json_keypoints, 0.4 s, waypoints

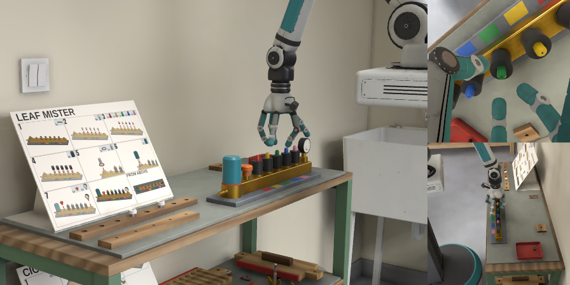R 461 -124 146, 0 0 -100, 98 -18 0, 44, tips 0 -30 147, 111 -36 131, 18 24 147, -17 24 146, -112 -36 129. Camera -163 1670 441, 42 -89 -16, -90 -43 1
{"arm": {"points": [461.2, -123.8, 266.3, 429.8, -117.9, 146.3, 492.3, -129.4, 146.2], "thumb": [0.0, -29.8, 146.6], "index": [111.5, -36.1, 130.5], "middle": [17.6, 23.8, 146.8], "ring": [-17.2, 24.4, 146.5], "little": [-112.4, -36.4, 129.4]}}

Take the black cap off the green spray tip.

{"arm": {"points": [467.3, -122.8, 226.3, 436.1, -117.3, 106.3, 498.6, -128.6, 106.3], "thumb": [0.0, -30.1, 146.1], "index": [112.1, -37.0, 129.7], "middle": [17.6, 23.7, 146.8], "ring": [-17.9, 24.6, 146.6], "little": [-112.3, -36.0, 129.5]}}
